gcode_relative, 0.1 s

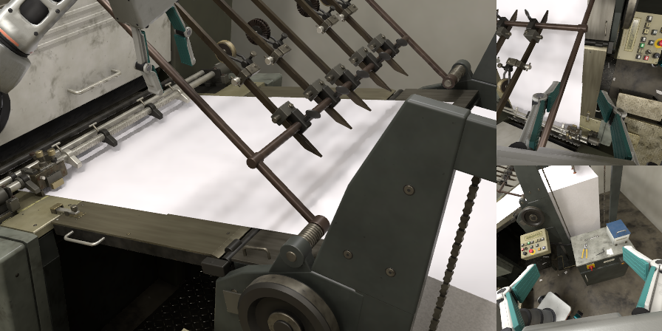R 373 -358 1448, 62 54 -57, 64 -77 -3, 144. L 486 626 1496, 27 19 -94, -72 -61 -33, 72. Camera 368 -363 1938, 22 82 -53, 97 -22 5

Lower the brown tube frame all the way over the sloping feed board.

T2 G91 G1 X3.5 Y6.9 Z-1.4 A2.9 B1.3 C-0.3 S72.3
